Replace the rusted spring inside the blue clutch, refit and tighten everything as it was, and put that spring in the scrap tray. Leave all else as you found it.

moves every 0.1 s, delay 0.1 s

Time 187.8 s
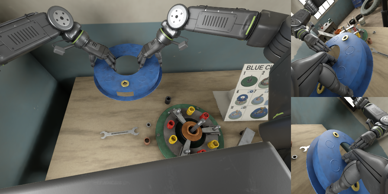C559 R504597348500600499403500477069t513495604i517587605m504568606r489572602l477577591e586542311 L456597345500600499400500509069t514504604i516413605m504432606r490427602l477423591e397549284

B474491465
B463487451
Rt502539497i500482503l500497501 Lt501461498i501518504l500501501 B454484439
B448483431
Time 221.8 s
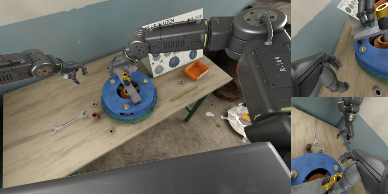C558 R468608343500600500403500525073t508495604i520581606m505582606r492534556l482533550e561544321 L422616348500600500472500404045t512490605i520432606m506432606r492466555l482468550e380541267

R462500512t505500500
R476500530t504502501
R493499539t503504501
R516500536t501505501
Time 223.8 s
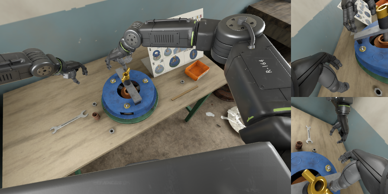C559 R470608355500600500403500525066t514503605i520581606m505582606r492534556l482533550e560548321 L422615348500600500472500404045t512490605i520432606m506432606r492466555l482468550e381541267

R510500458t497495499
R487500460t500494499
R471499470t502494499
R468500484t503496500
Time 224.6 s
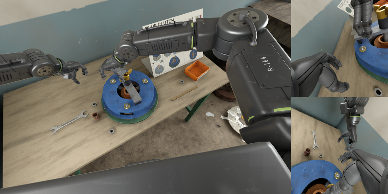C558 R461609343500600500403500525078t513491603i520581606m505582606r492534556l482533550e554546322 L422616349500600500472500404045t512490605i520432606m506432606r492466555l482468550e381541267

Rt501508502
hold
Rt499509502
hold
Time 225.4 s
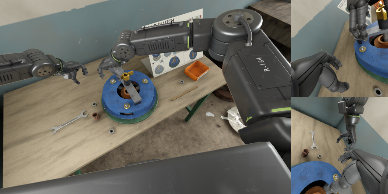C558 R461609343500600500403500525068t513497605i520577606m505578606r492534556l482533550e554546322 L422616349500600500472500404044t512489605i520433606m506432606r492466555l482468550e381541267

R512495491i500490500m500489500 L511503488500503500500
R507492494t500504501i500501500m500500499 L521507477500505500500
R503488498t500501500i500501500m500501500 L532512466500508500500
R505483498t500505500i500497500m500498500 L538515459500510500500
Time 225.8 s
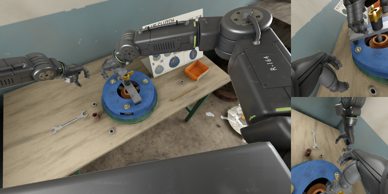C558 R463607341500600500403500525060t513499605i520572606m505571605r492534556l482533550e557544322 L427618343500600500468500405043t512489605i520433606m505433606r492466555l482468550e380543265

R517479498500502500500t500509499i500497499 L543517454500512500500
R532479497500505500500t500509500i500497500 L543517453500512500500
R549486497500509500500t500506500e545485490 L542516455500512500500e499513502
R561495496500511500500t500503500i500495500m500496499r500500499e553490486 L537514460500510500500e502511503
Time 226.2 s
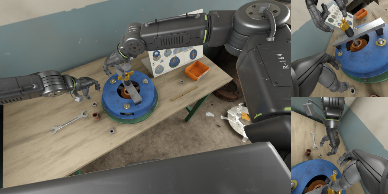C558 R472600341500600500405500530048t513507605i520568606m505568605r492534556l482533550e566540320 L442624328500600500456500410043t512489605i520433606m505433606r492466555l482468550e379548264

R567504496499512500500i500499500m500499500r500499500e557496482 L530511468500508500500
R568510496499512500500t500500499r500499500e558502478 L523509476499506499500
R565518496499512500500t500506500i500498500m500499500r500500499 L513505485499504499500
R563525496500511499500t500503500i500501500m500501500r500501500
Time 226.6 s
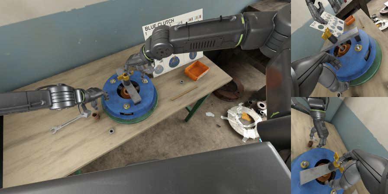C558 R493603340499600500410499543044t513510604i520566606m505566605r492533555l482532550e585539313 L450627319500600500448500414043t512489605i520433606m505433606r492466555l482468550e379551265

R562531495500511499500i500501500
R561532495500511499500
R561532495499511499500
R561531496499511500500e537515466
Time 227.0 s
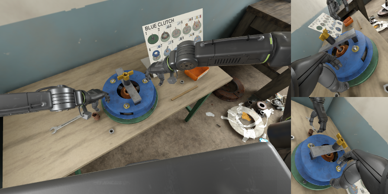C558 R514613339500600500416500555042t513512605i520567606m505567605r492534555l482533550e601546303 L450627318500600499448500415043t512489605i520433606m505433606r492466555l482468550e379551265

R561532496500510500500e535511464
R560532496500511500500
R560532496500511499500
R560531496500511499500
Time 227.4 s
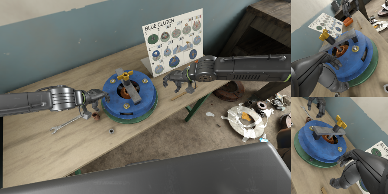C558 R535624338499600500424499565042t513512605i520567606m505567605r492534555l482533550e613550290 L450627318500600499448500415043t512489605i520433606m505433606r492466555l482468550e379551265

R561531496500511499500
R560531496500511499500
R560531496500511499500 L500500499
R558530496500510499500
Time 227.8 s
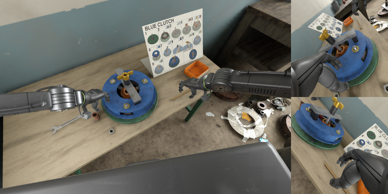C558 R555635337500600500433500574042t513512605i520567606m505567605r492534555l482533550e620553278 L450627318500600499448500415043t512489605i520433606m505433606r492466555l482468550e378551265

R553527496500509500500
R546524496500508500500
R537519497500507500500
R527513498501505499500
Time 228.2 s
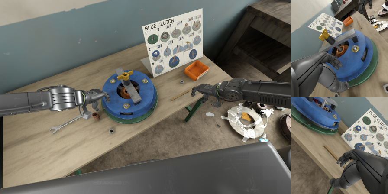C558 R572644337499600499440500580042t513512605i520567606m505567605r492534555l482533550e622554272 L450627319500600499448500415043t512489605i520433606m505433606r492466555l482468550e378551265

R515507499
hold
R501500499500501500500
hold
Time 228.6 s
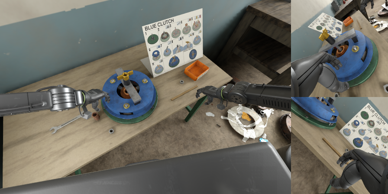C558 R576646336500600500442500582042t513512605i520567606m505567605r492534555l482533550e623554271 L450627319500600499448500415043t512489605i520433606m505433606r492466555l482468550e378551265

hold
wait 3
R498499499 L499500499
hold
hold
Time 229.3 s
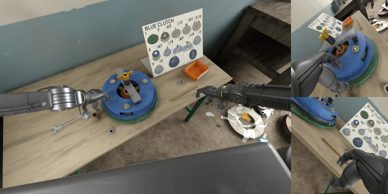C558 R576646336500600500443500582042t513512605i520567606m505567605r492534555l482533550e623554271 L450627319500600499448500415043t512489605i520433606m505433606r492466555l482468550e378551265

hold
B500499502
B500493510
B499484523
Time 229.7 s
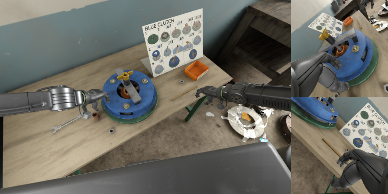C558 R576646336500600500443500582042t513512605i520567606m505567605r492534555l482533550e623554272 L450627319500600499448500415043t512489605i520433606m505433606r492466555l482468550e379551264

B498474538
B498465552
B499457563
B499452570
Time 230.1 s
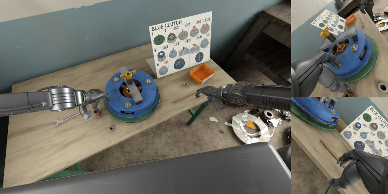C558 R576646337500600500443500582042t513512605i520567606m505567605r492534555l482533550e625554275 L450627319501600500448500415043t512489605i520433606m505433606r492466555l482468550e381551262

B499449575
B499449576
B499450574
B499453569
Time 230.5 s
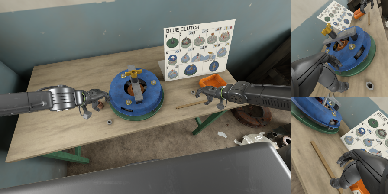C558 R575646337500600500443500582042t513512605i520567606m505567605r492534555l482533550e623554275 L449627319500600499448500415043t512489605i520433606m505433606r492466555l482468550e380551262

B499459561
B499467550
B499476536
B499485521
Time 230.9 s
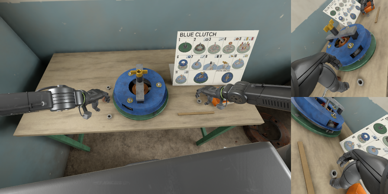C558 R575646337500600500443500582042t513512605i520567606m505567605r492534555l482533550e622554273 L449627319500600499448500415043t512489605i520433606m505433606r492466555l482468550e378551263

hold
hold
hold
hold
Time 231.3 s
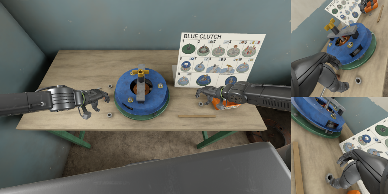C558 R575646336500600500443500582042t513512605i520567606m505567605r492534555l482533550e622554271 L449627318500600499448500415043t512489605i520433606m505433606r492466555l482468550e378551265

hold
R503503500 L501512499
R503506500 L501526499
R502506500 L501540499
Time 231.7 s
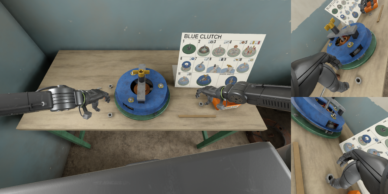C558 R576646337500600500443500582042t513512605i520567606m505567605r492534555l482533550e622555272 L449629319500600499448500415043t512489605i520433606m505433606r492466555l482468550e379553266

L501545500
R500501499 L502541499
L501533499
L501520499
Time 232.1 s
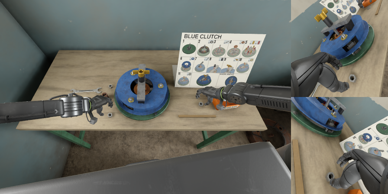C558 R576648337500600500443500582042t513512605i520567606m505567605r492534555l482533550e622555272 L450644319500600499448499415043t512489605i520433606m505433606r492466555l482468550e382562268

hold
L500503499
hold
hold
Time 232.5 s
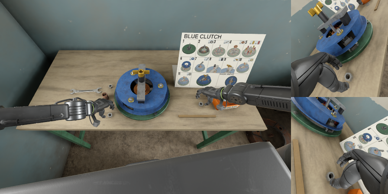C558 R576648337500600500443500582042t513512605i520567606m505567605r492534555l482533550e622555272 L450648319500600499448500415043t512489605i520433606m505433606r492466555l482468550e382564268

hold
R501506496t500505500i500495500m500495500 L499506498t500495500i500505500m500506500
R503512494 L499513497e503505503
R503518494i500495500m500495500 L500518497t500495500i500506500m500506500e504509503
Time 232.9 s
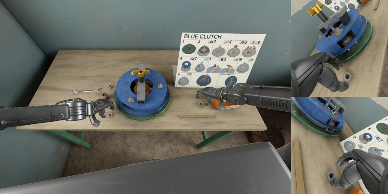C558 R577650336500600500443500582035t513515605i520564606m505563605r492534555l482533550e622555273 L450649319500600499448500415036t512486605i520437606m505437606r492466555l482468550e382565268

R501518497t499504500i500494500m500495500 L500518498t500496500i500506500m500506500
R500514499t499504500i500494500m500495500 L500514498t500496500i500506500m500506500
R499509499t500504500i500494500m500495500 L499510499t500496500i500506500m500506500
R500504499t500505500i500494500m500495500 Lt500495500i500506500m500507500
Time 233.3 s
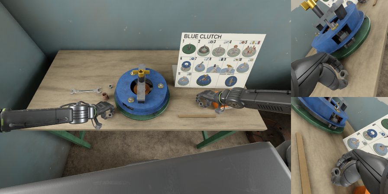C558 R577655335500600500443500582025t512520605i520557606m505557605r492534555l482533550e621558274 L450655318500600499448500415024t512481605i520444606m505444606r492466555l482468550e384568268

Rt500505500i500494500m500495500 Lt500495500i500507500m500507500
Rt500505500i500494500m500495500 Lt500495500i500507500m500507499
Rt500502499i500498499m500499499 Lt500496499i500502499m500503498
Rt501507498i500497499m500498499r500500499 Lt501490497i499503498m499504497r500500499l500499499
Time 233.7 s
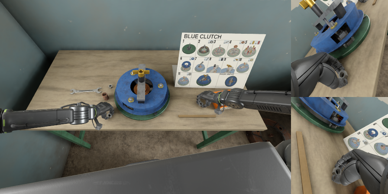C558 R577655336500600500443500582018t513522605i520552606m505554606r492534555l482533550e621558275 L450655318500600499448500415019t512480605i520449606m506449606r492466555l482468550e384569269

Rt501512496i499496498m500496498r500500497l500500498 Lt502484496i499505498m499506497r500500497l500500498
R499497499t501514496i499494498m500494498 L500497499t502484496i499506498l501500498
R499495499t501512497l501500498 L500495499t501488497l501500498
R500491499t501512497i499493498m500492497r500500498l501501498 L500491499t500491498i499505499m500506498r500500498l501500498
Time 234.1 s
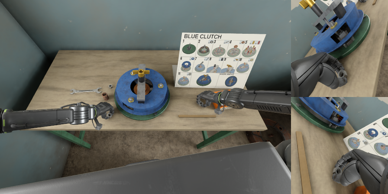C558 R577655335500600500443500582015t513525604i520551605m505554605r492534553l482533548e621558274 L450655318500600499448500415016t513478604i520449605m505448606r492466553l483467548e384568268

R498487499r500500498 L500487499500499500500r500500498l500500498
R488480502500499500500i499494498r500500498l500500498 L506476501500496500500r500500498l500500498
R474473506500497500500 L513465504500492500500i499504498m500506497r500500498l500500498
R459470510500495500500r500500498l500500498 L520453507500488500500
